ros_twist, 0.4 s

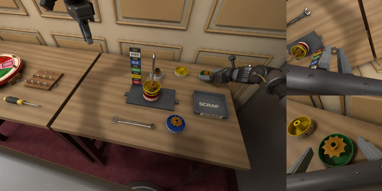R 815 -201 37, 59 57 -57, 69 -72 0, 104. L 539 344 317, 0 0 -100, 59 80 0, 16. Base. Head 15 50. Camera 125 20 567, 62 16 -77, 26 -97 0

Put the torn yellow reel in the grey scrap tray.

right_twist: {linear: {x: -0.079, y: 0.035, z: 0.113}, angular: {x: 0.00, y: 0.00, z: 0.00}}
right_gripper: {position: 0.109}
left_twist: {linear: {x: 0.000, y: 0.000, z: 0.000}, angular: {x: 0.00, y: 0.00, z: 0.00}}
left_gripper: {position: 0.000}
cmd_vel: {linear: {x: 0.000, y: 0.000}, angular: {z: 0.000}}
head: {pan: 0.00, tilt: 0.00}
